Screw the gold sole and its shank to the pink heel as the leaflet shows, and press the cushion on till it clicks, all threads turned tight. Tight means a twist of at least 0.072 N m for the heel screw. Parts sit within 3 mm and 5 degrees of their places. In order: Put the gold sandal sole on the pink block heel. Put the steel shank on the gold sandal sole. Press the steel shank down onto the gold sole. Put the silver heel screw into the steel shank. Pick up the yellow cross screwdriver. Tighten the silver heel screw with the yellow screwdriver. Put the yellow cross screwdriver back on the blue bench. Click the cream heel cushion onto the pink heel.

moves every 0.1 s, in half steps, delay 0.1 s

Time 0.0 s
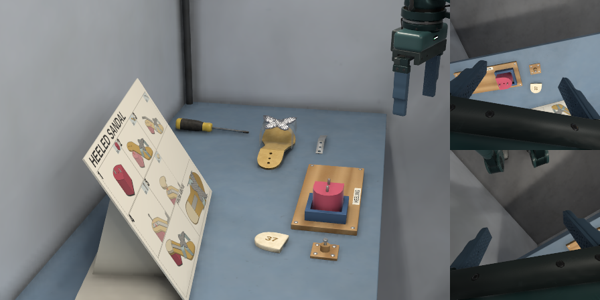C522 R656604603500600500439500421110e690561668 L579594528501600500439500420110e626557472

hold
B502502502
B508506508
B517512515
B525518523
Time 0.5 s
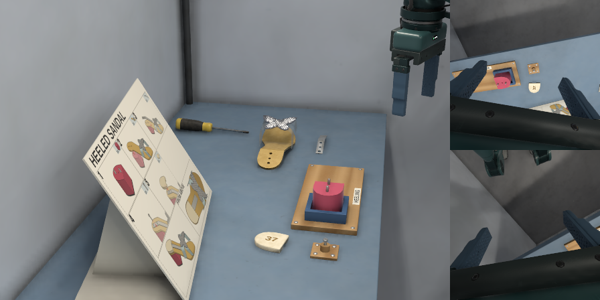C522 R651604602500600500440500420110e684561668 L577594525500600500441500419110e624557470

B532524530
B538529536
B543533541
B547536544
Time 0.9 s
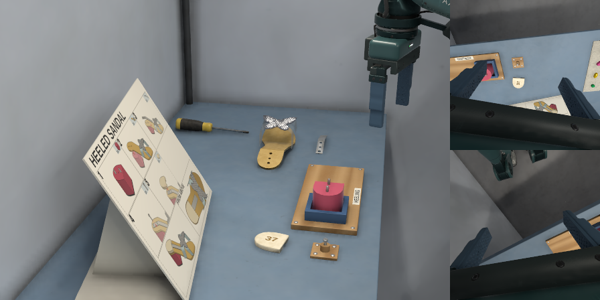C522 R628604594500600500449500414110e654561664 L561594511500600500450500414110e615557461

B549538547
B550539547
B549538547
B547537545
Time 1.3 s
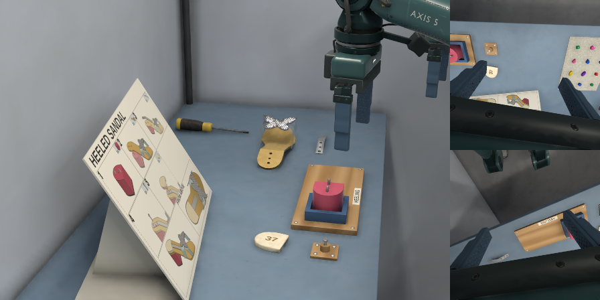C522 R601604583500600500460500409110e624561656 L545594491501600500461500408110e606557451

B544534542
B539530537
B533525532
B527520526
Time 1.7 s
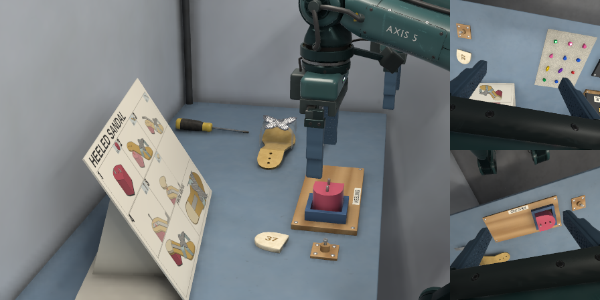C522 R575604567500600500472500404110e583561640 L531595469501600500473500404110e596557434

B520515519
B511508510
hold
hold
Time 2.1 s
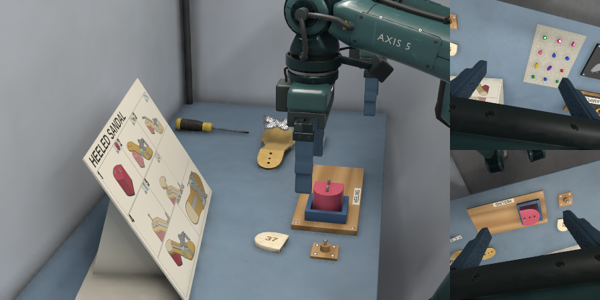C522 R568604561500600500476500403110e573561635 L528595462501600500477500403110e594557430

hold
hold
hold
hold
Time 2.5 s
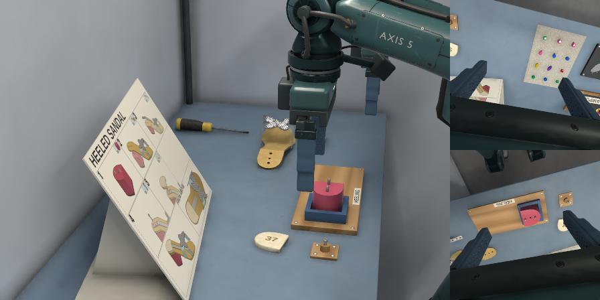C522 R568604562500600500475500403110e574561635 L528594462501600500477500403110e594557430

hold
R495506511502506500468
R486516523504514500500
R472532547506528499500
R462544568508542499500
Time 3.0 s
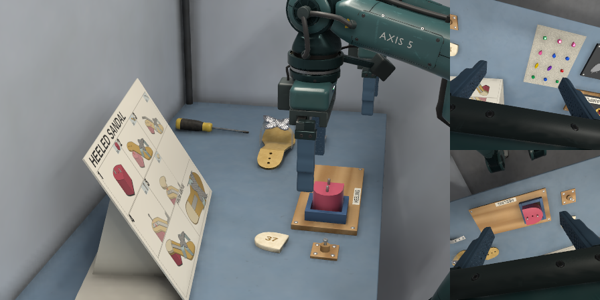C522 R566606565500600502469502405091e574563639 L528594462501600500477500403110e594557430

R454554585510552501500
R448558591512556501500
R445562598512560503500
R443564600514562505500
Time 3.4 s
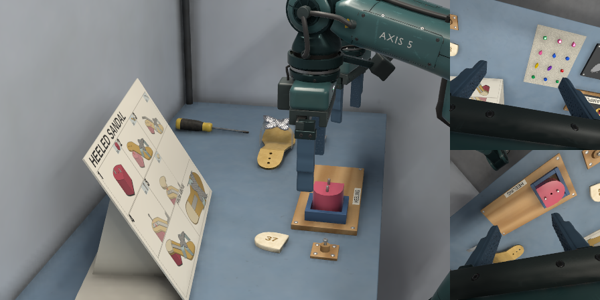C522 R558616581502600508439508421078e578567648 L528594462501600500477500403110e594557430

R443562598515560507500
R445560596515558507500
R446560593515556509500
R446562593515556511500e512522521
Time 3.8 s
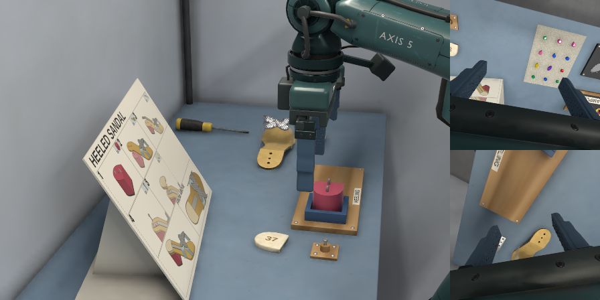C522 R546630602504598517411511456078e582573657 L528594462501600500477500403110e594557430

R445562598515558513500e510522517
R443564600515560513500e507524513
R446562593515554513500
R453560583513546513500
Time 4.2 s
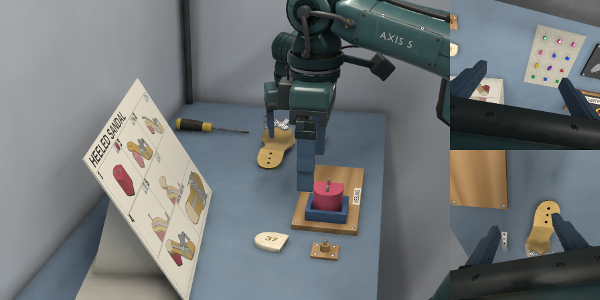C522 R533645625507596527400506504078e584580660 L528594462501600500477500403110e594557430

R466554563509534511500
R478550546507524507500
R488536525504512504500
R495522511
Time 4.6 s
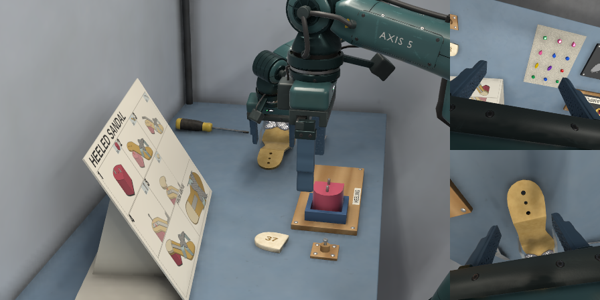C522 R527657638508595532404499528078e583585660 L528594462501600500477500403110e594557430

R498510502500500502500
R500502500
hold
hold
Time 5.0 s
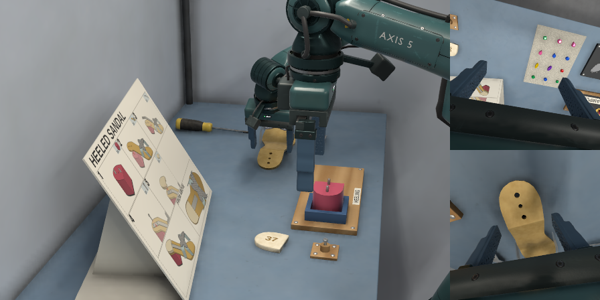C522 R527659639507595532404498528078e583586661 L528594462501600500477500403110e594557430

R500500500
R502500504
R503502510
R503502512
R503504512500502500500
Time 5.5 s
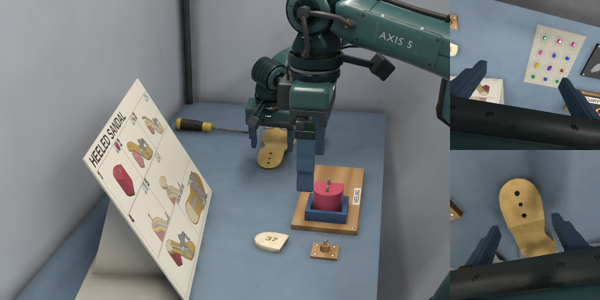C522 R527659640507595532404498528078e584586662 L528594462501600500477500403110e594557430

R503502512
R503502512
R503502510
R503506508
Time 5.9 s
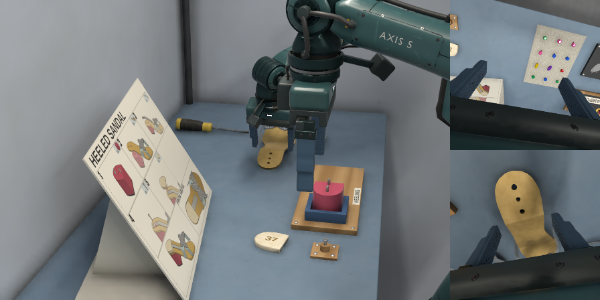C522 R528659642507595532404498529078e585586663 L528594462501600500477500403110e594557430

R501510506
R500512504
R500512504
R500510504
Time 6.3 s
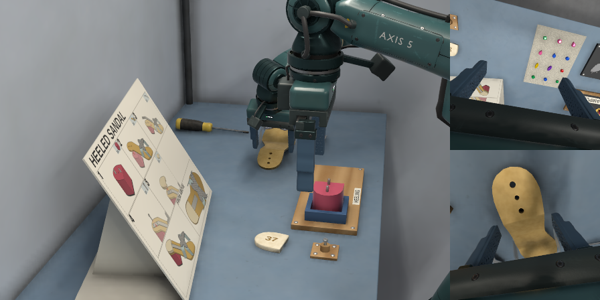C522 R528661644507595532404498529078e585587663 L528594462501600500477500403110e594557430

R500510504
R502512502
R502512504
R500510504
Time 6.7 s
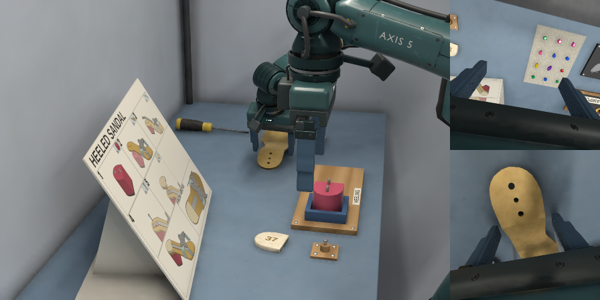C522 R528664644507595532404498529078e586588663 L528594462501600500477500403110e594557430

R500506502
hold
hold
R500500500500500500460
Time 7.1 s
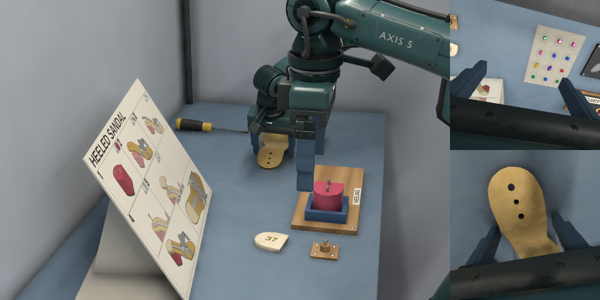C522 R528665645507595532404498529078e586589663 L528594462501600500477500403110e594557430

R500500500500500500460
R500500500500500500460
R500500500500500500460
R500500500500500500460
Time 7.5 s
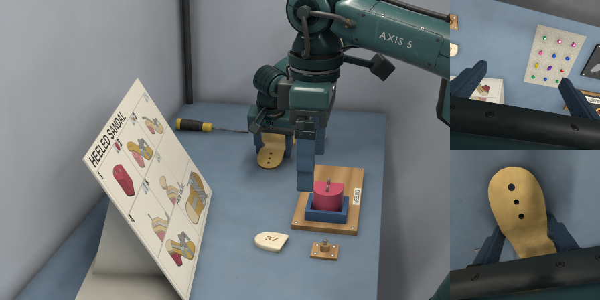C522 R528665645507595532404498529059e586589663 L528594462501600500477500403110e594557430

R500500500500500500490
R500500500500500500490
R500500500500500500490
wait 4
R500494500
R500486500
R500472498
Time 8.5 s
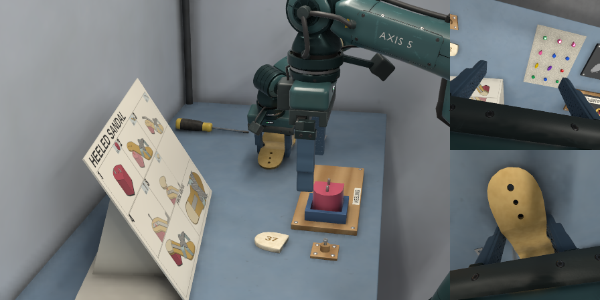C522 R528663645507595532404498529059e586588664 L528594462501600500477500403110e594557430

R501460494
R504452478498500500500
R506450457494500501500
R512454433490500501500
